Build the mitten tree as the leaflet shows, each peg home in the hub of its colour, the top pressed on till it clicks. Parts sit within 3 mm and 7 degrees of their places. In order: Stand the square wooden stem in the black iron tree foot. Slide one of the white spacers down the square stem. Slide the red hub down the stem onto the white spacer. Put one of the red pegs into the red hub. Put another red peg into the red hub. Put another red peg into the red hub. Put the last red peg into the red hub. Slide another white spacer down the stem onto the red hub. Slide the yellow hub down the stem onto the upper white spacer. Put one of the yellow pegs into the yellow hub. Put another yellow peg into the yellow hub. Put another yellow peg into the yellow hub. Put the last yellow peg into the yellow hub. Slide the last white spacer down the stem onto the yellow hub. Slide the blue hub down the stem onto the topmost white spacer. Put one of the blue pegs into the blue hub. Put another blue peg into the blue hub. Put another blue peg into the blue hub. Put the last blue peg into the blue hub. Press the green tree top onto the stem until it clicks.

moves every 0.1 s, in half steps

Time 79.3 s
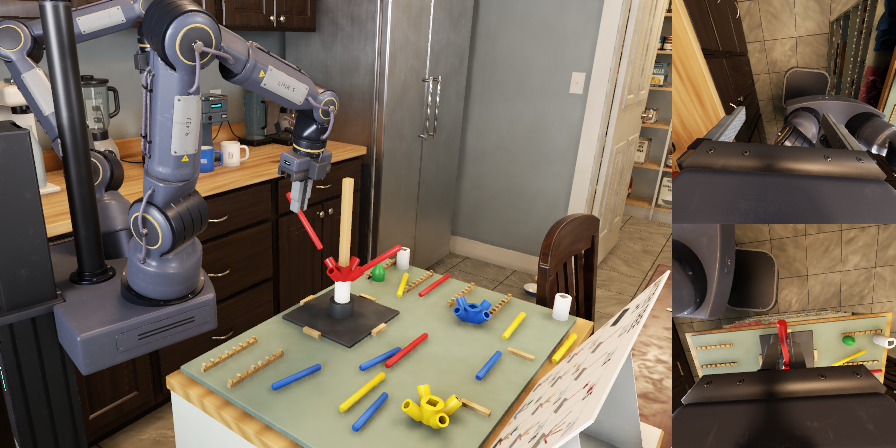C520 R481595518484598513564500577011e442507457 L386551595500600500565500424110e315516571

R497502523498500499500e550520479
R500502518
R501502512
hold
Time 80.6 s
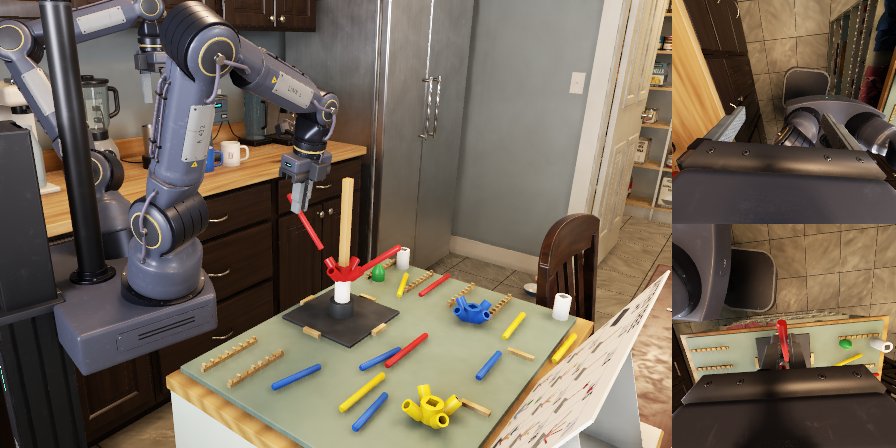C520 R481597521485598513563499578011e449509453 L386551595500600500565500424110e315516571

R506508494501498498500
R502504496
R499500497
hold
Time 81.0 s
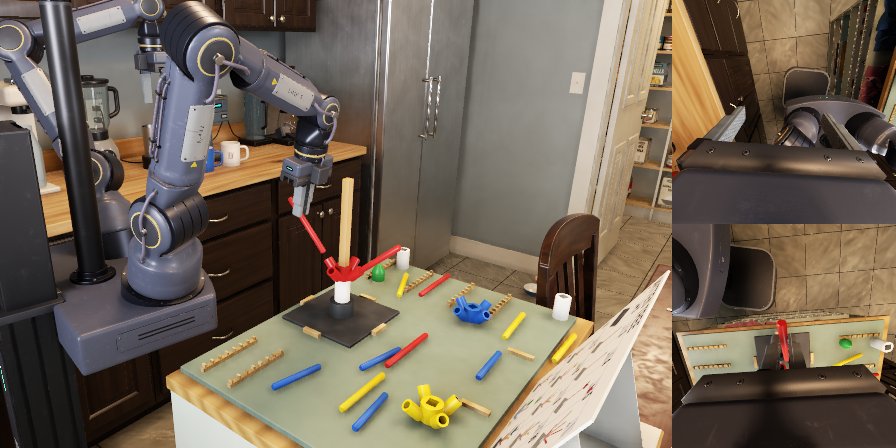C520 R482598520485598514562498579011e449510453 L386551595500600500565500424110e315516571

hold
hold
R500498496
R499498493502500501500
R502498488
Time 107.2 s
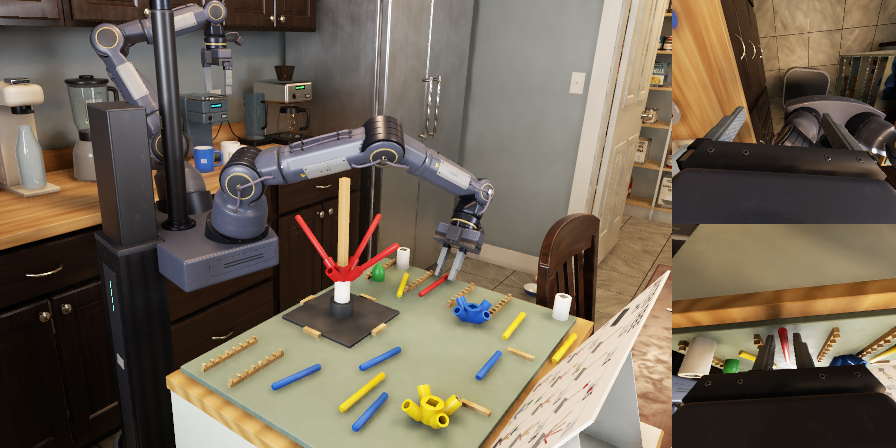C520 R568646544464582455578500437026e526561541 L408551675500600500566500425110e337516651

hold
hold
hold
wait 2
R497492501
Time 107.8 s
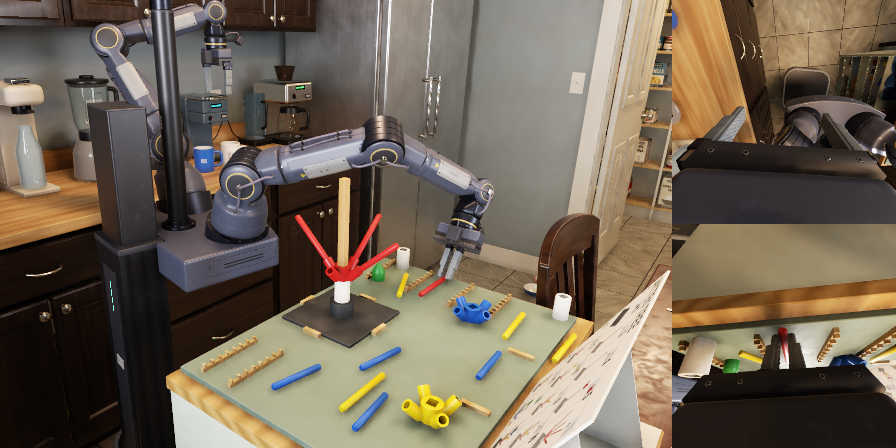C520 R568646544464582455578500437011e526561541 L408551675500600500566500425110e337516651

R497484501
R498474499
R496464498500496500500
R496448495503486499500e481460485
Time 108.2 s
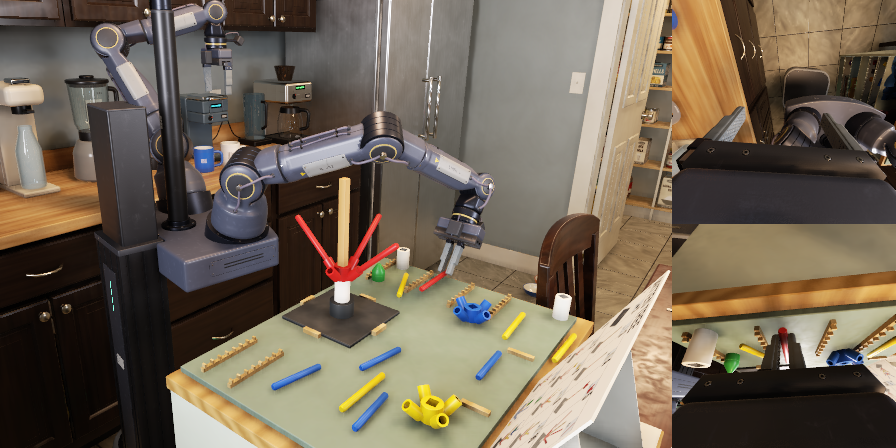C520 R568641544465582455578500438011e525558541 L408551675500600500566500425110e337516651

R491436491506474497500e470442475
R488430485507468495500e459430471
R483432484507464495500e451428472
R483432482508464497500e448432470
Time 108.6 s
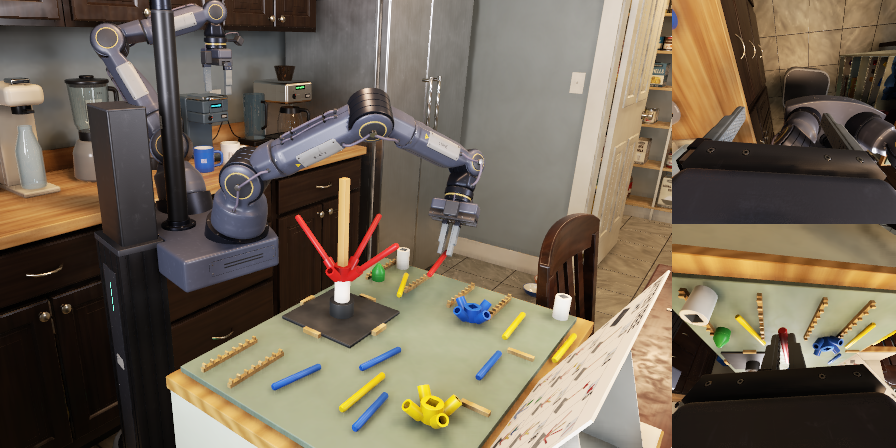C520 R566628541478585453590500457011e516545536 L408551675500600500566500425110e337516651

R479430480508462497500
R477432479508464497500
R475434478510464498500
R475434478510462498500
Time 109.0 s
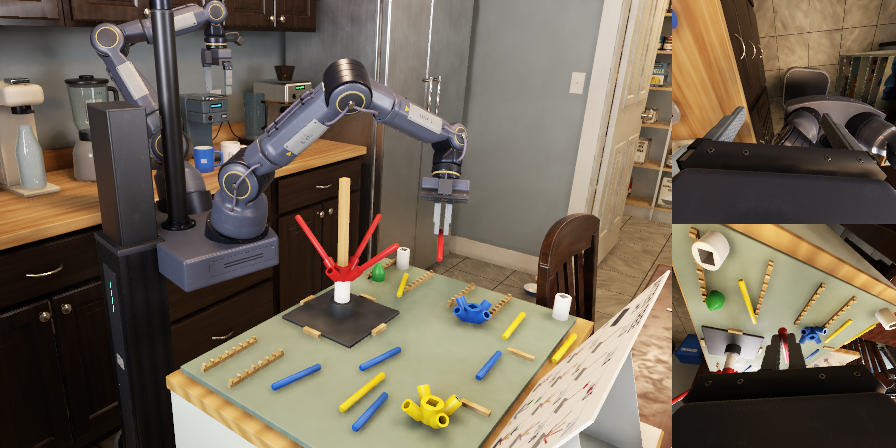C520 R562613537492588454599500483011e503530530 L408551675500600500566500425110e337516651

R475436478510462498500
R474436477509464500500
R470436475511464501500
R470438475510464503500
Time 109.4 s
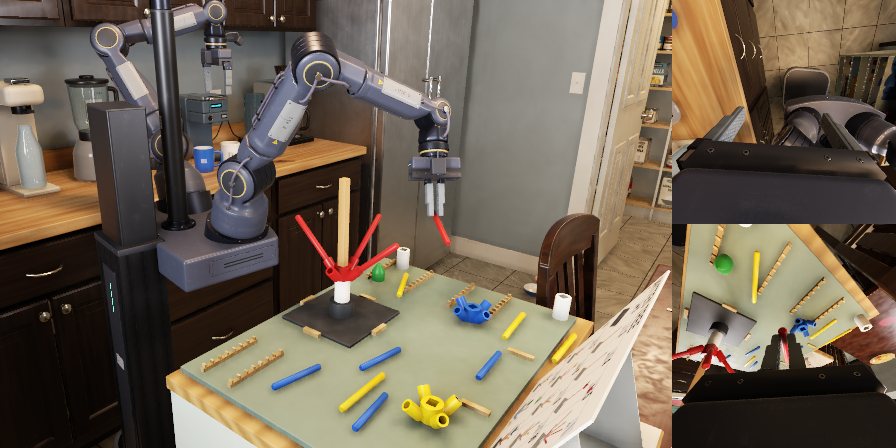C520 R557600532504592460599500510011e486518529 L408551675500600500566500425110e337516651

R468438474510462503500
R468440474508462502500
R465440472508462502500
R463442471509462505500
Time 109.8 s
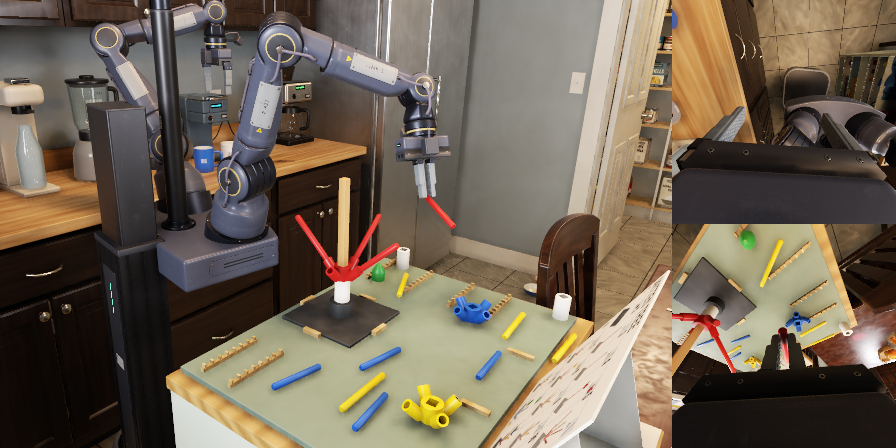C520 R551589528512594467594500534011e469508536 L408551675500600500566500425110e337516651

R464444470509462505500
R462446469509462505500
R459448467508462506500
R457450466507462508500e462490539
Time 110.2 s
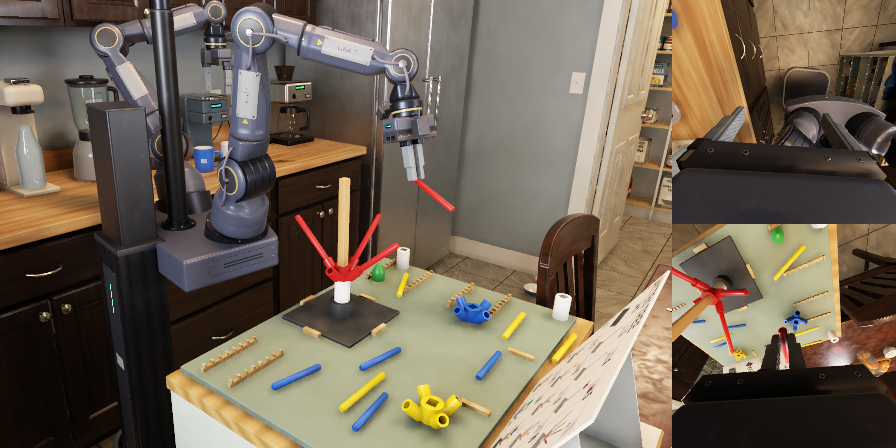C520 R542577521517596479579499561011e456504545 L408551675500600500566500425110e337516651

R455452465507462508500
R453454464505460507500
R452458463505460507500
R450464462504462509500
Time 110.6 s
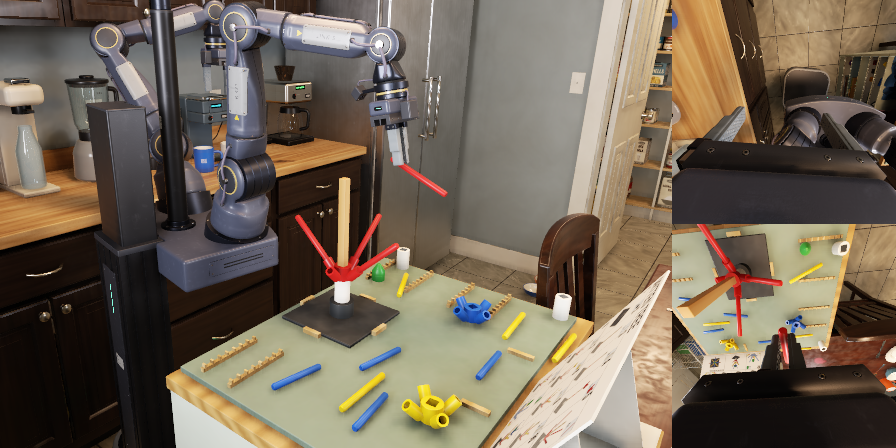C520 R534568514517598487562500578011e451503550 L408551675500600500566500425110e337516651

R447468459504462509500
R444472457504462509500
R444478457504464509500
R445484455502464510500
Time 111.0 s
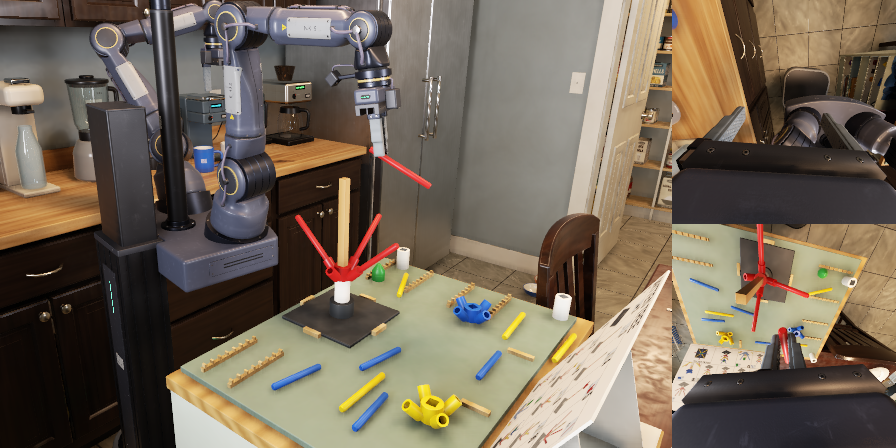C520 R522562506514599495539500592011e448502551 L408551675500600500566500425110e337516651

R443490454502462510500
R441498453502462510500
R439506452502462510500
R441514453501462512500
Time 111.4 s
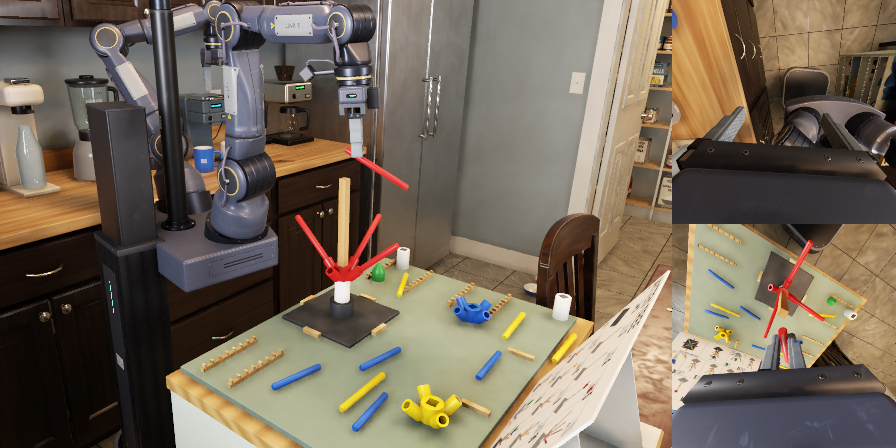C520 R509560495507600500509499600011e449503550 L408551675500600500566500425110e337516651

R443518454499462511500e515500497
R445524455497462510500
R445532455497462510500
R447540459497462510500
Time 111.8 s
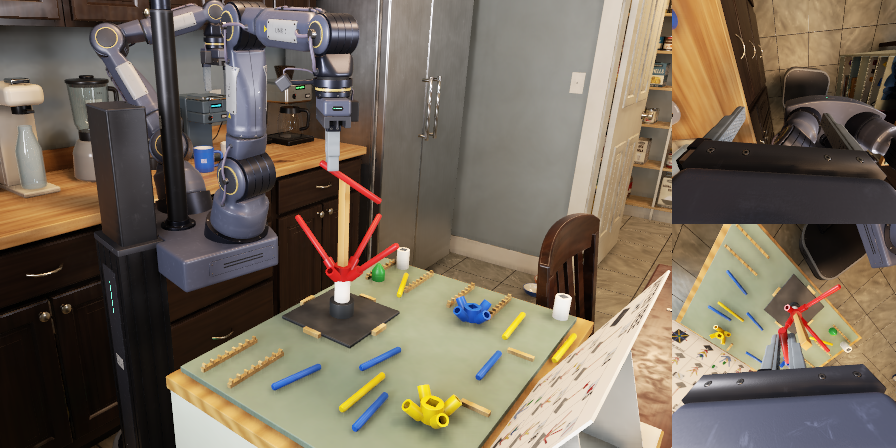C520 R497566485500600500481500598011e452503549 L408551675500600500566500425110e337516651

R451542460497462510500
R455546465497462510500
R455550465495462509500
R460554468494462508500
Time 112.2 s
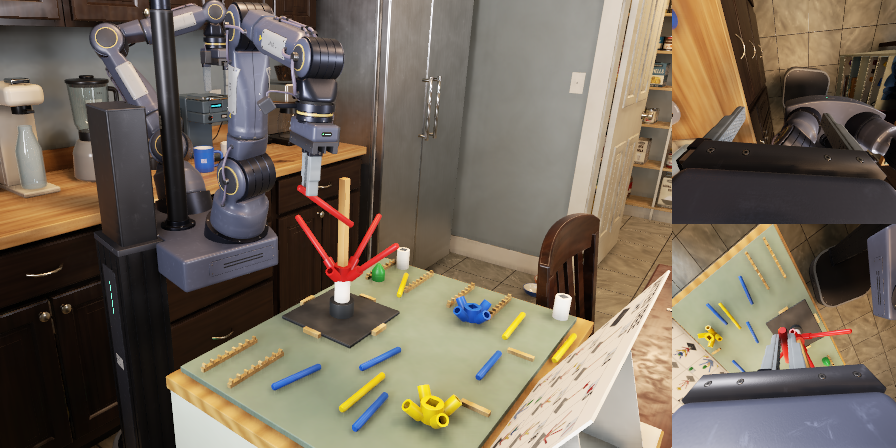C520 R487576478494600497455499589011e454503547 L408551675500600500566500425110e337516651

R462558469494462508500
R467562473494462508500
R473562479494464506500
R481558488494466506500
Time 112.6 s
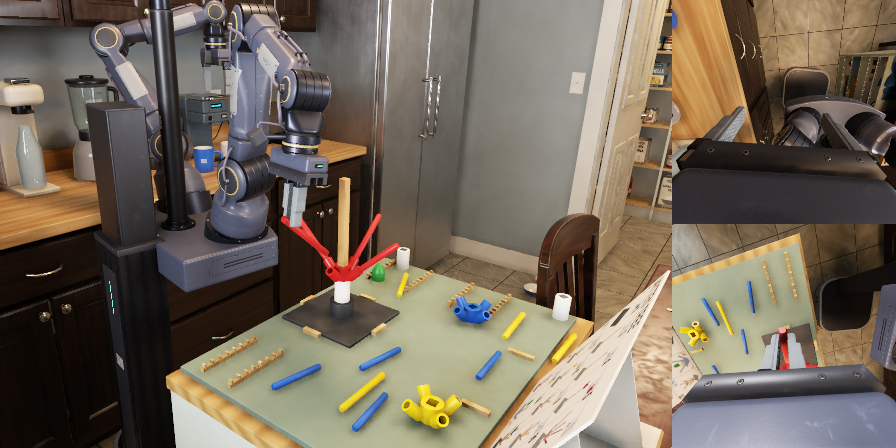C520 R481587472490599492435500576011e457504544 L408551675500600500566500425110e337516651

R490548497494474503500
R496532503496482503500
R501514503497490501500
hold
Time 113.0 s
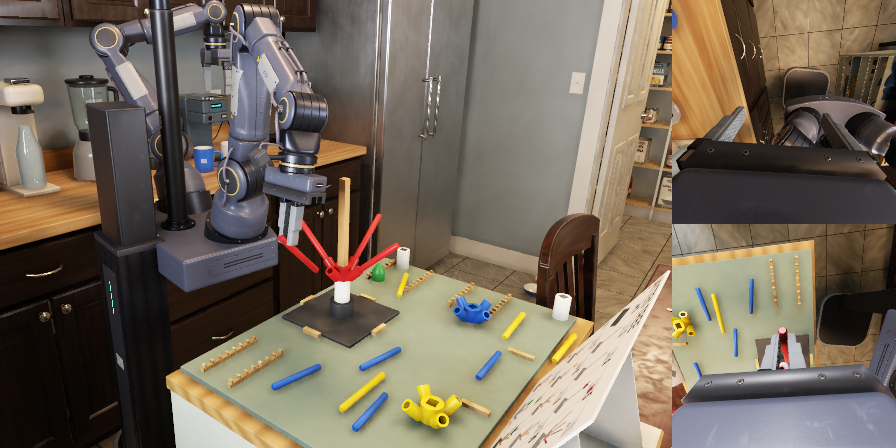C520 R479596472489599487422500563011e457504544 L408551675500600500566500425110e337516651

R502500501
hold
R499500502
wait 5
R500500500
hold
hold
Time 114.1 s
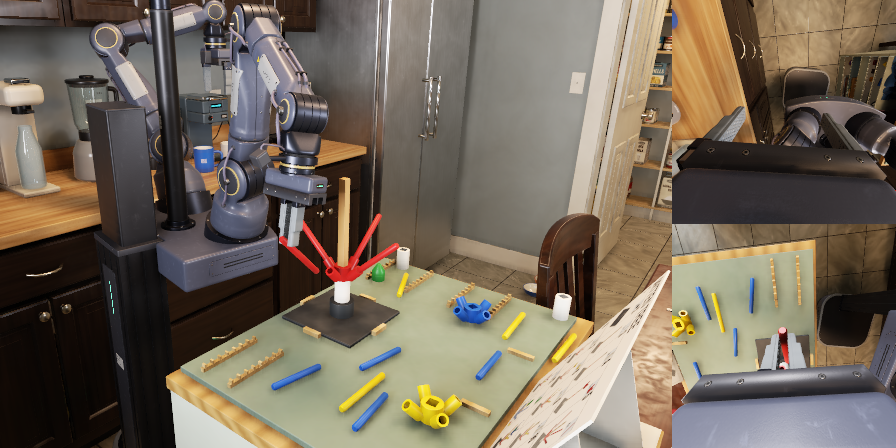C520 R479596472489598486422500563011e457504544 L408551675500600500566500425110e337516651

hold
R504498502
R508498502
R513496500
R518496500
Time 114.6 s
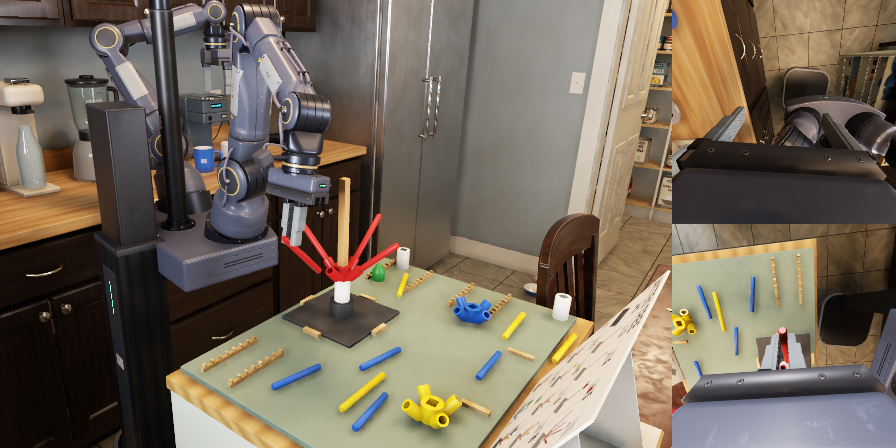C520 R481596472489598486422500563011e457504543 L408551675500600500566500425110e337516651

R520494501501498503500
R519496503
R516498504
R513502505
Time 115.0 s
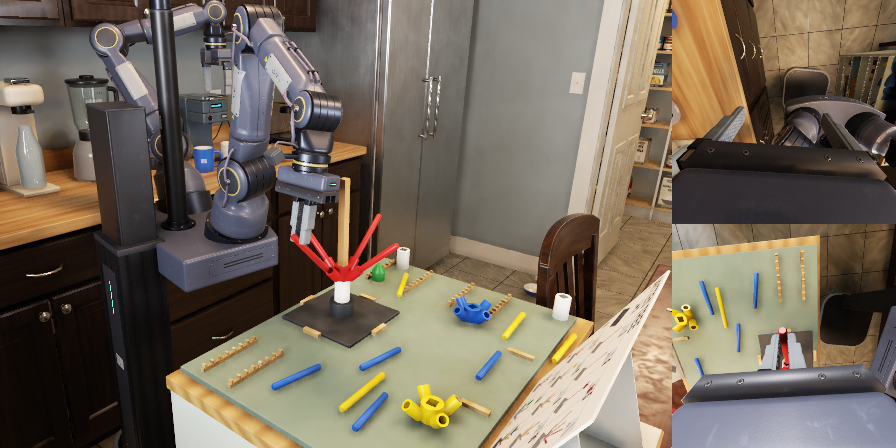C520 R485595472488598487422499562011e458504542 L408551675500600500566500425110e337516651

R510506507
R507510508
R506512510
R507514513
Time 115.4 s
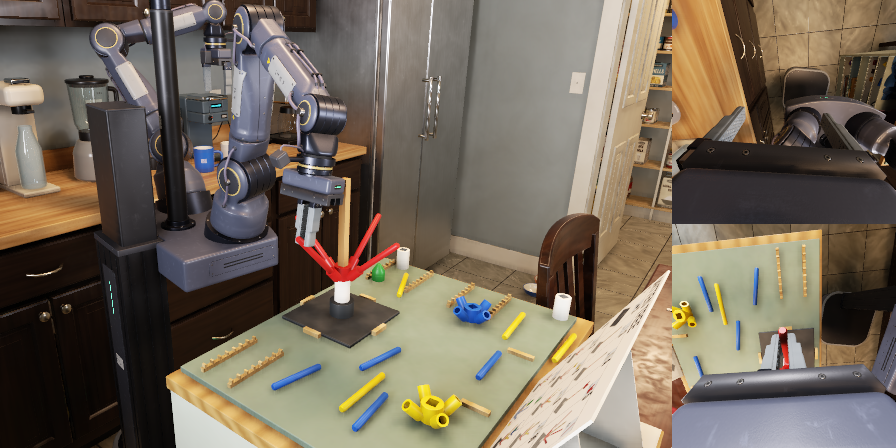C520 R486597474488598487422499562011e459504542 L408551675500600500566500425110e337516651

R509516514
R510516515
R508512511
R505508507
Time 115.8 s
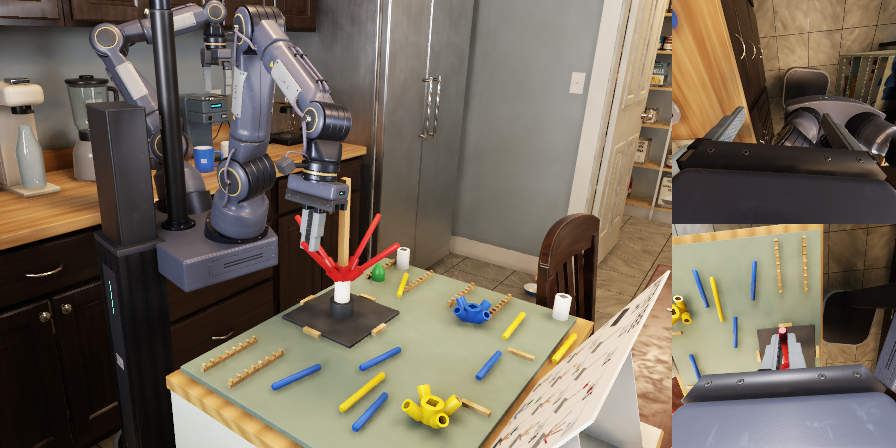C520 R488600476488598487422499562011e459505542 L408551675500600500566500425110e337516651

R503504504
hold
hold
R500500500500500500515
hold
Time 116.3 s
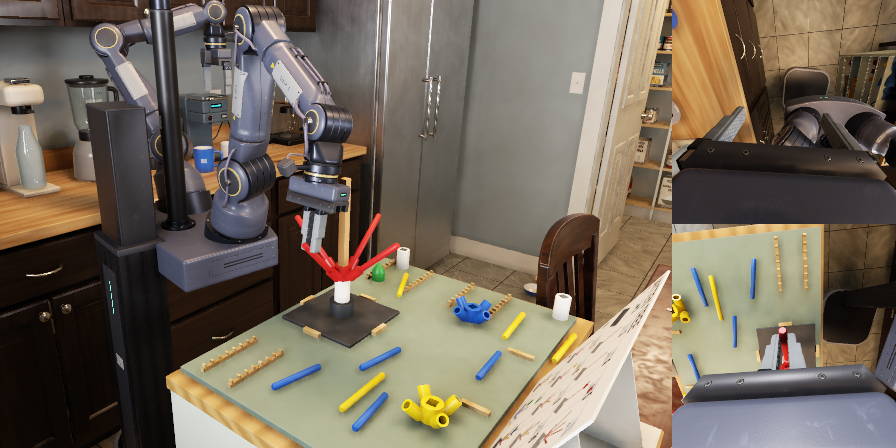C520 R489601477488598487422499562011e459505542 L408551675500600500566500425110e337516651

hold
hold
hold
R497498501
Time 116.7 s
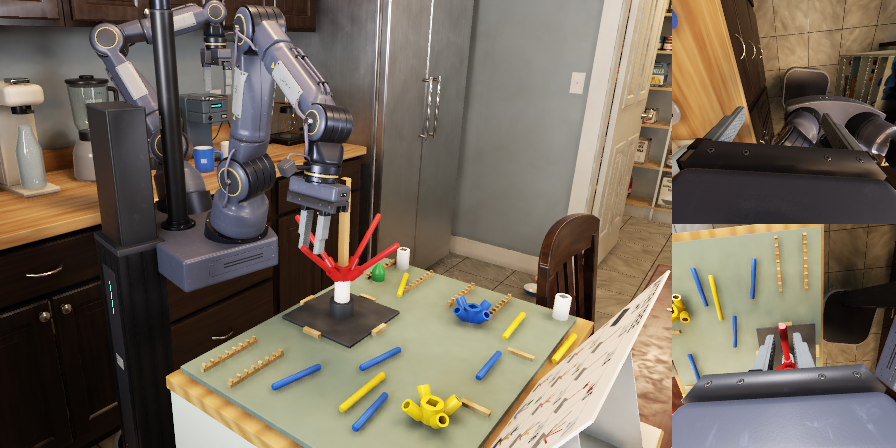C520 R489601477488598487422499562026e459505542 L408551675500600500566500425110e337516651

hold
R499494502
R502488501
R504478502
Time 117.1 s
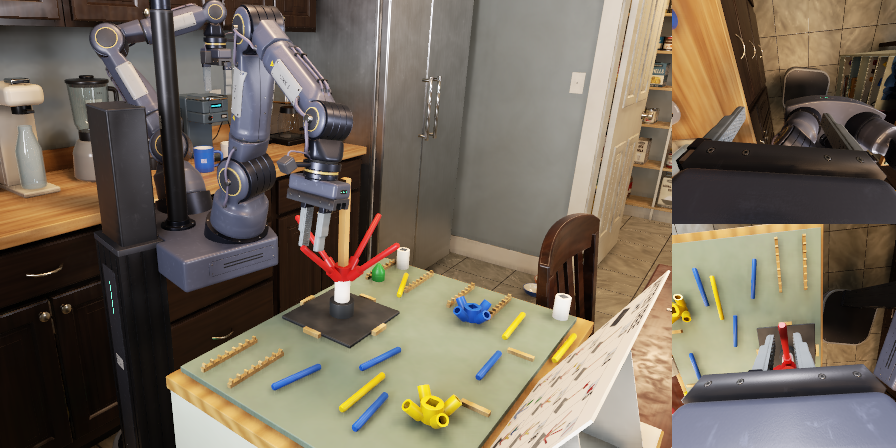C520 R489600477488598487422499562026e458504542 L408551675500600500566500425110e337516651

R503468504
R506458506498498499500
R516454504497496501500
R541450504496490503500
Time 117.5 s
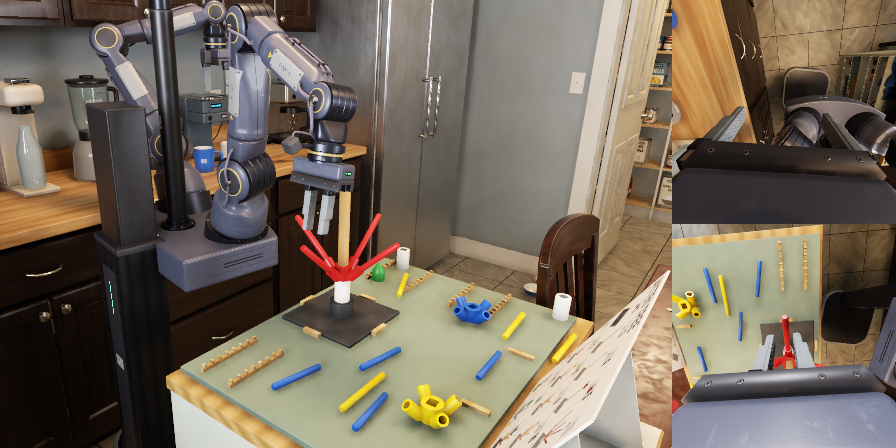C520 R492591478488598485421500561026e455504544 L408551675500600500566500425110e337516651

R564450502496484503500
R586458509496482503500
R596468519495480504527
R599482534493480505500
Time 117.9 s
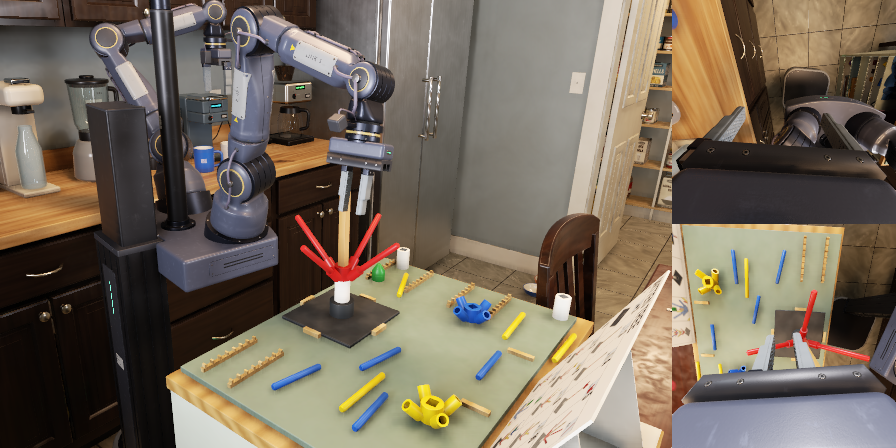C520 R508583480488597481414499551026e459505541 L408551675500600500566500425110e337516651

R593496547491480504500
R583510562491480504500
R573518572490478502500
R560528579489480503500
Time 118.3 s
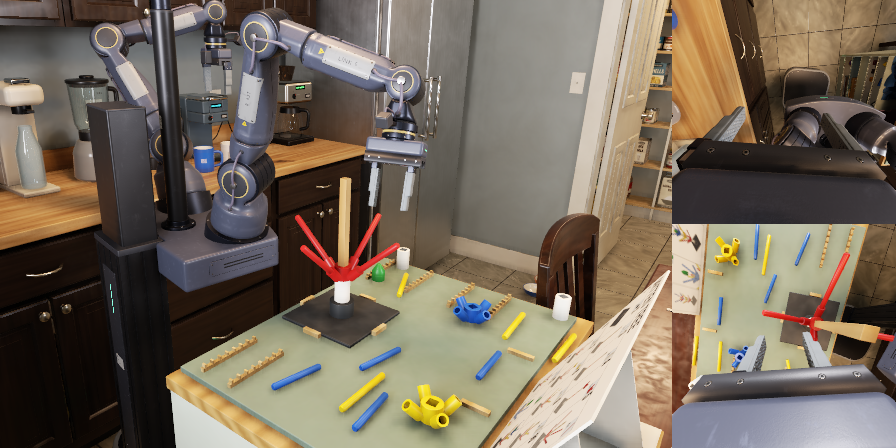C520 R527585493489595472407500536053e464506538 L408551675500600500566500425110e337516651

R552534586487480502500
R542540588486478504500
R533542588485478503500
R526544588485480503500
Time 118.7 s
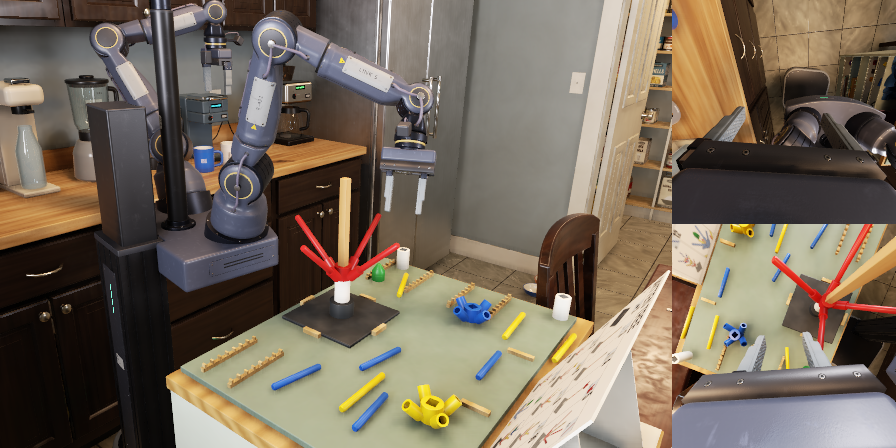C520 R535593509490592462403499523053e469508537 L408551675500600500566500425110e337516651

R522546591483480502500
R518548591480480503500
R514548589478480502500e559524504
R513550591478478500500
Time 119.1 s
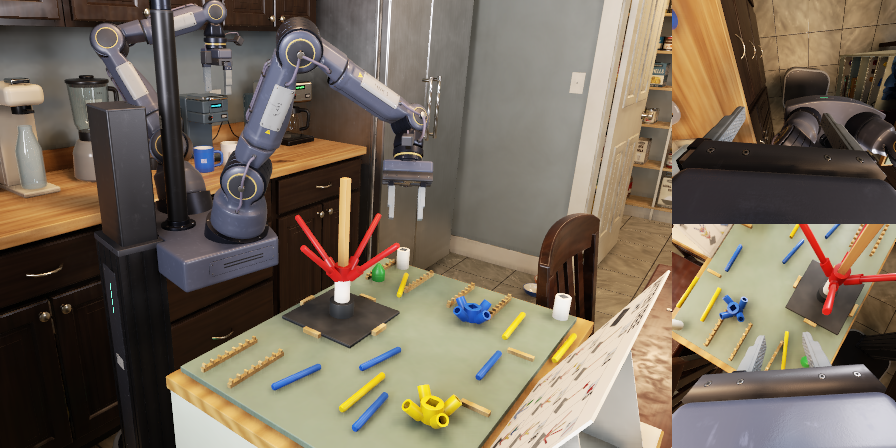C520 R540603529495585448400499508053e480512538 L408551675500600500566500425110e337516651

R512550585478480500500
R511552587478480500500
R511554587476480499500
R512556583474478498500
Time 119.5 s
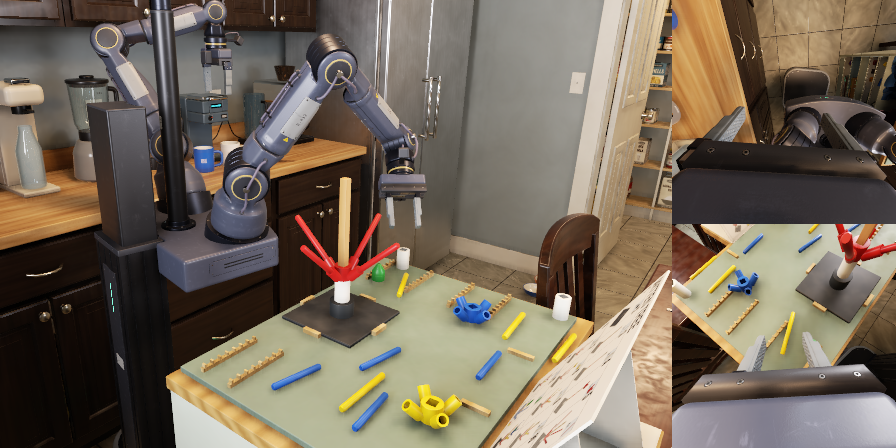C520 R543614547504575434400500493053e497520545 L408551675500600500566500425110e337516651

R513556575474480498500
R510552557480484496500
R509544534486488497500
R506530514492492498500
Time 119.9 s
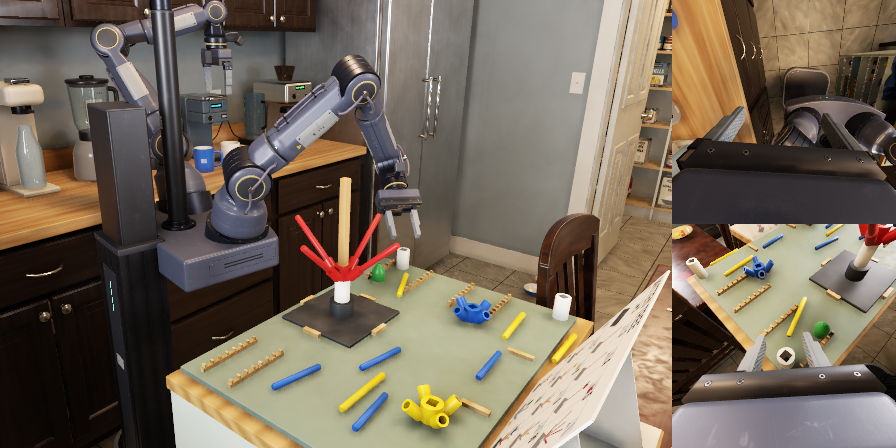C520 R546626560515563424402500481053e510531558 L408551675500600500566500425110e337516651

R503518504496496500500
R498506499498498499500
R498502499
hold
hold
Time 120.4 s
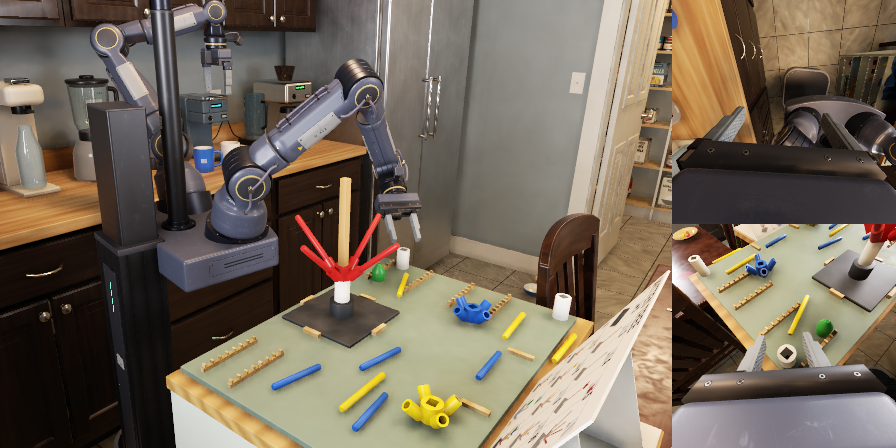C520 R546628560516562423402500479053e512533560 L408551675500600500566500425110e337516651

hold
hold
hold
R496498498
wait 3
R498502499
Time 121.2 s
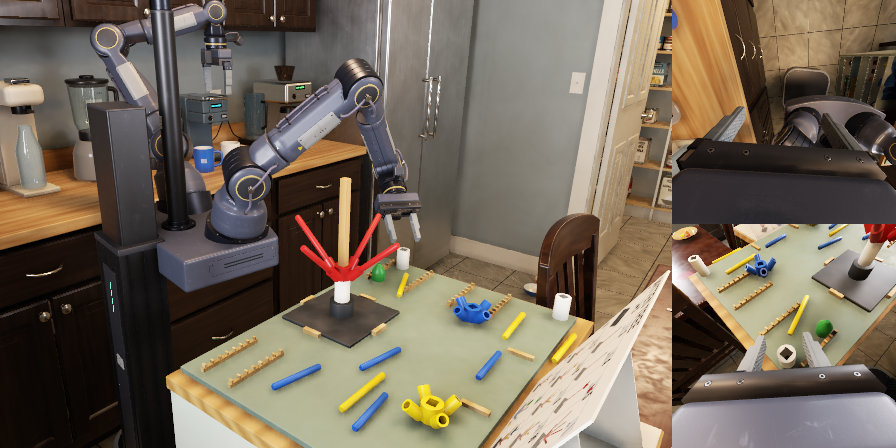C520 R546628560516562423402500479053e512533560 L408551675500600500566500425110e337516651

R496508498
R496518498
R496528498
R496534498500498500500
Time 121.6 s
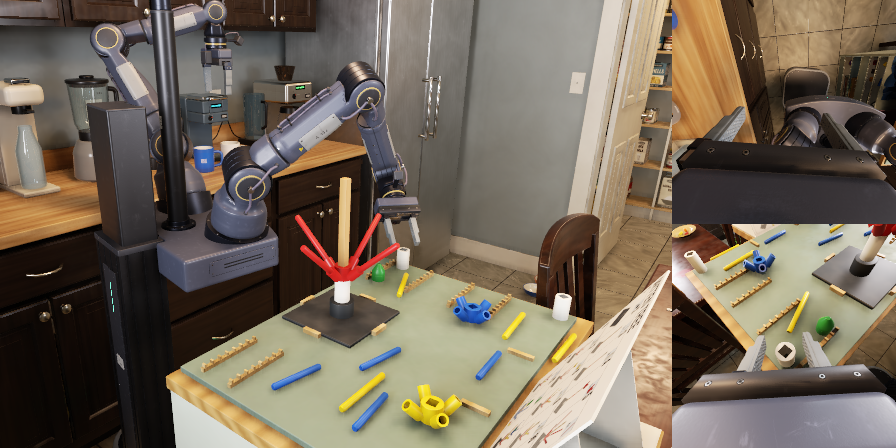C520 R546631560516562423402500479053e514535561 L408551675500600500566500425110e337516651

R496536498
R496534498e518526505
R498526499e517522502
R498516499
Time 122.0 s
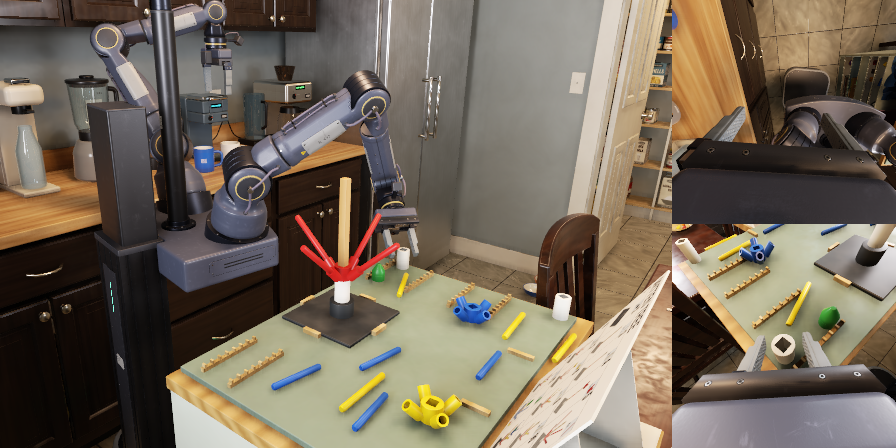C520 R545638560517562423402500479053e517540562 L408551675500600500566500425110e337516651

R498510499
hold
hold
R498498499500500500460
R498498499500500500460
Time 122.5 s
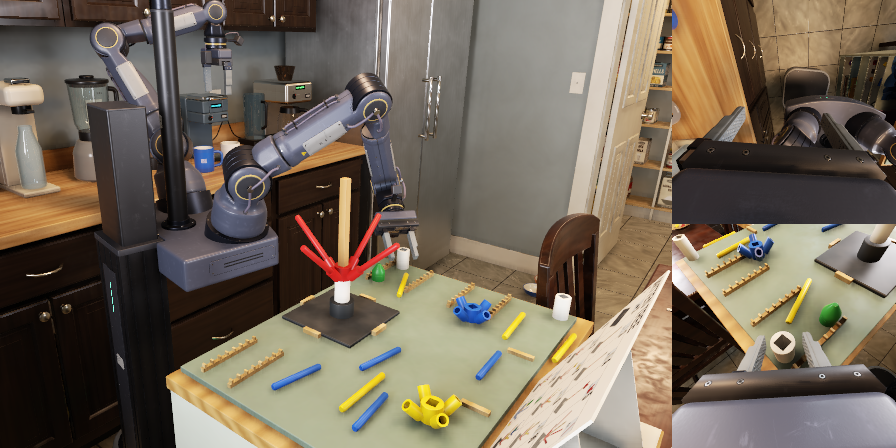C520 R545640560517562423402500479053e518541562 L408551675500600500566500425110e337516651

R498498499500500500460
hold
R498498499500500500460
R498500499500500500468
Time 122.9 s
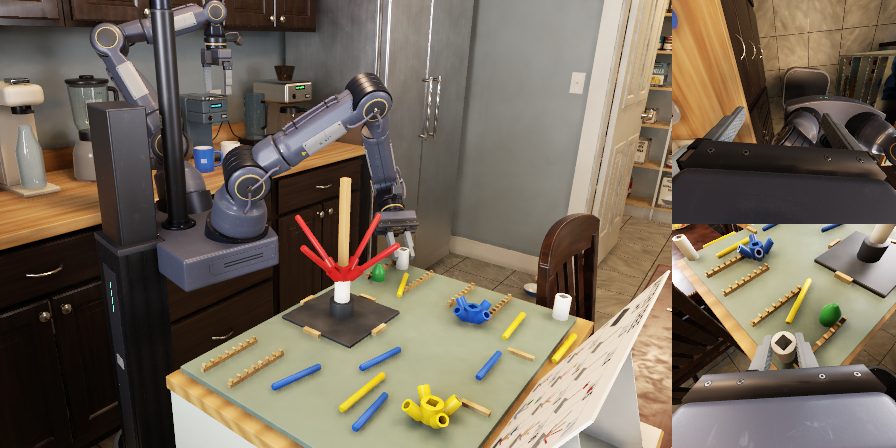C520 R545640560517562423402500479031e518540562 L408551675500600500566500425110e337516651

hold
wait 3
R498496499
R498490499
R498480499
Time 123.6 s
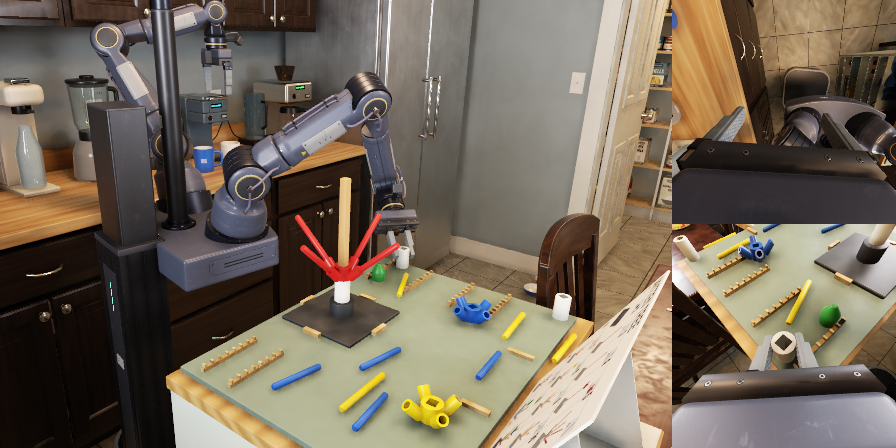C520 R545639560517562423402500479031e518540562 L408552675500600500566500425110e337515651

R498470499
R498458499
R498450499
R498444499
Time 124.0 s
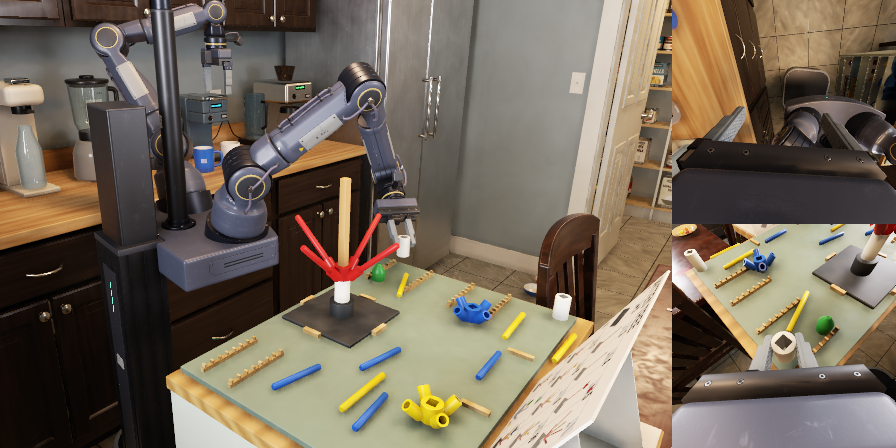C520 R545631560517562423402500479031e514535560 L408551675500600500566500425110e337516651

R498442499
R498454499
R498470499
R498486499
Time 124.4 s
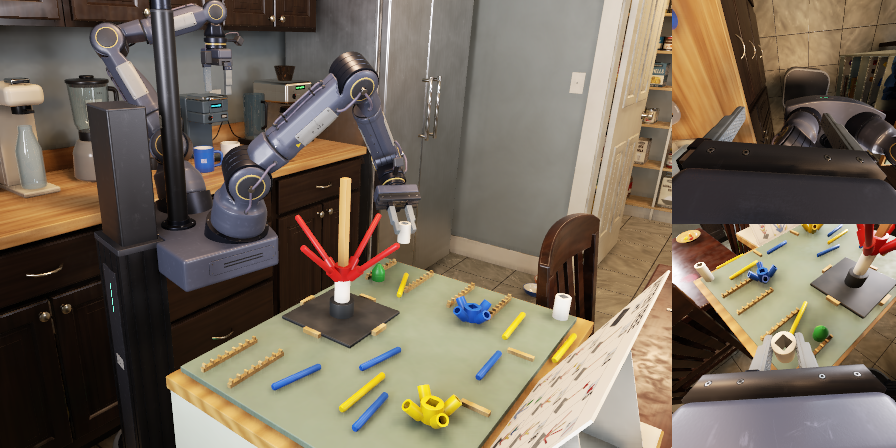C520 R545622560517562423402500479031e509529558 L408551675500600500566500425110e337515651

hold
hold
R499498497
B499500500
B492498500
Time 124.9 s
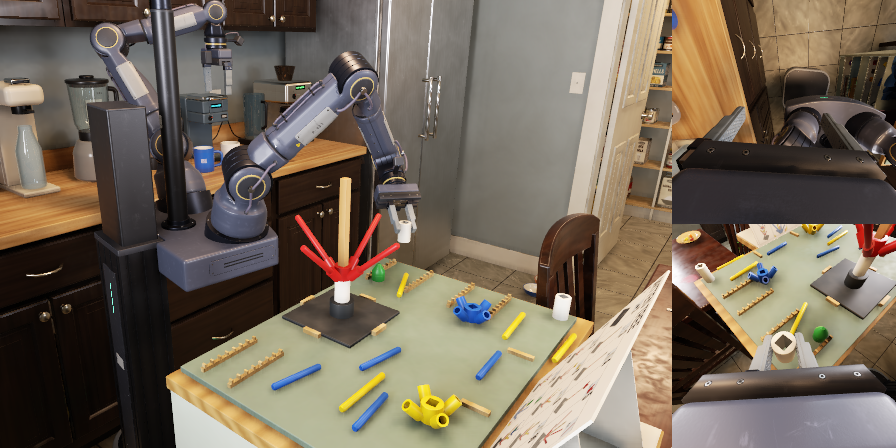C520 R545621560517562423402499479031e509529558 L408552675500600500566500425110e337515651

B478496500
B462493500
R493496492501500498500 B451491500
B446490501
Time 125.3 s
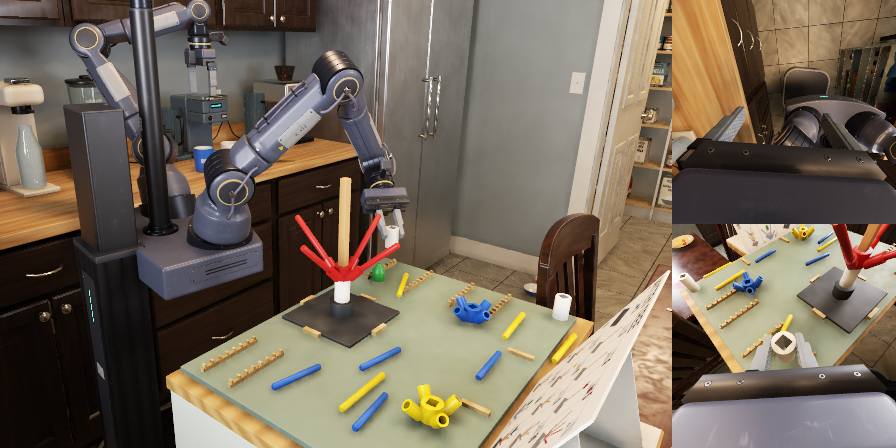C520 R536621549517562423402500479031e500528547 L399551664500600500566500425110e328516640

B445490501
B450491500
B461493500
B474496500
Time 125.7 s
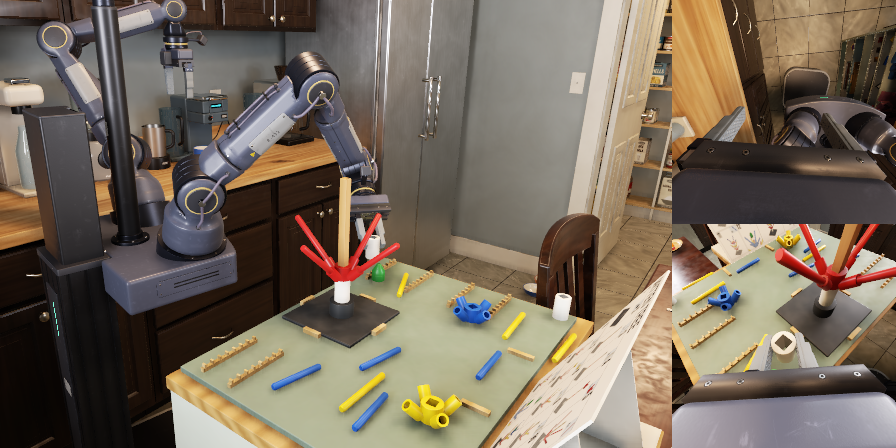C520 R523621532517562423402500479031e487529531 L386551647500600500566500425110e316515624

hold
hold
hold
hold
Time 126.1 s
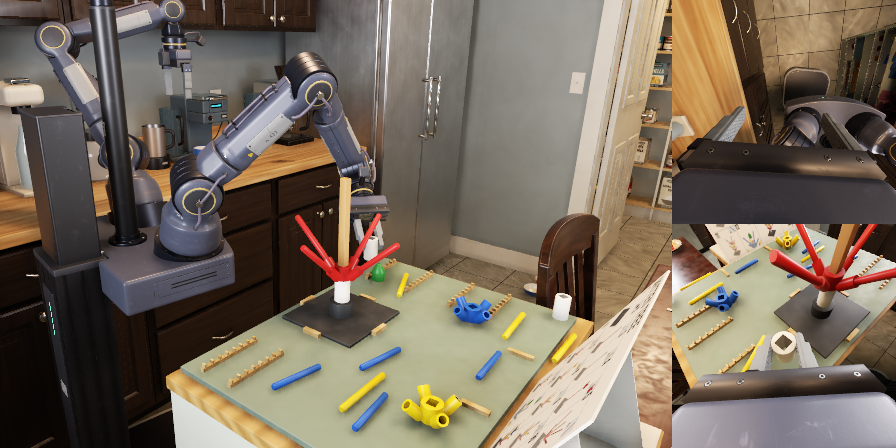C520 R522621531517561423402500479031e485529529 L385552646500600500566500425110e314515622

hold
hold
hold
hold
R497492496
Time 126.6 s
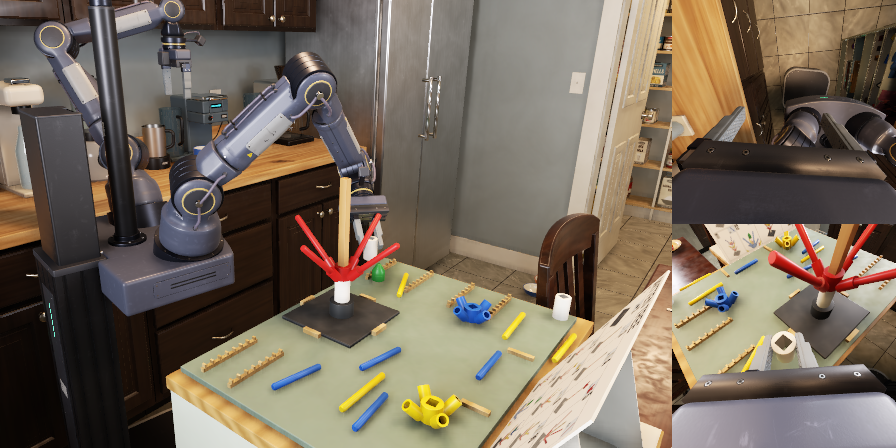C520 R522621531517561423402500479031e485529529 L385551646500600500566500425110e314515622

R494484494
R484464487498502499500
R474444482496504500500
R461424475496504500500
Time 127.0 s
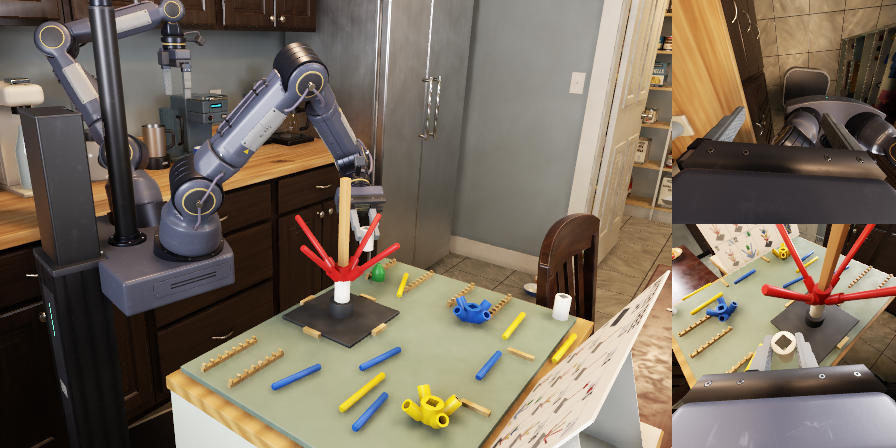C520 R518613528516560422402500480031e481524527 L385551646500600500566500425110e314516622

R448410470496506500500
R444402466496506498500
R448404466497506501500
R455400465497506501500
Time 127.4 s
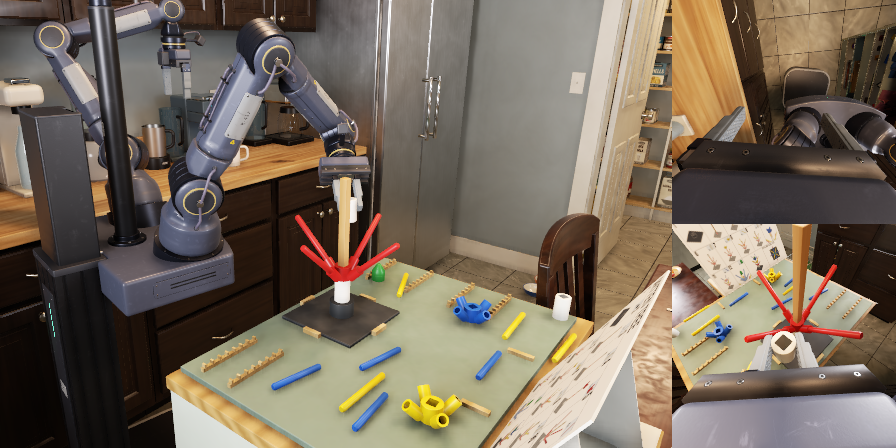C520 R508593522513559420401500484031e465513518 L384551646500600500566500425110e314515622

R464396465500506500500
R478392466502506501500
R491396466502506501500
R501406469502504501500
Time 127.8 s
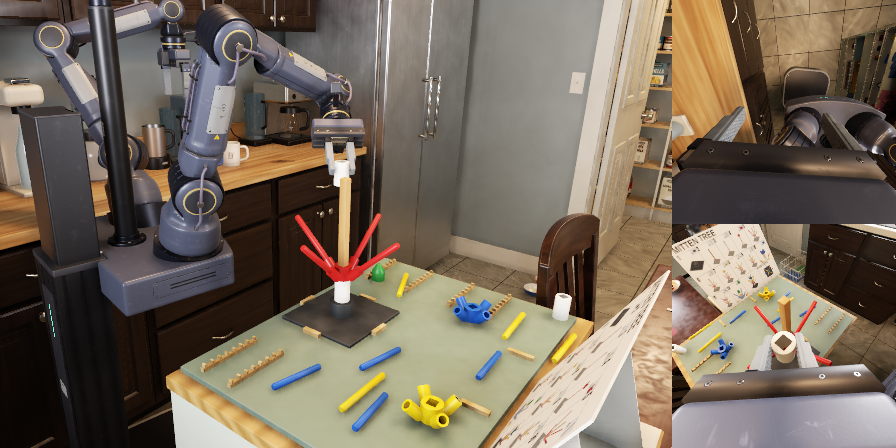C520 R504571515510560421401500487031e448508510 L384551646500600500566500425110e314515622

R510420473502504501500
R510442481
R508466489500502500500
R503484495
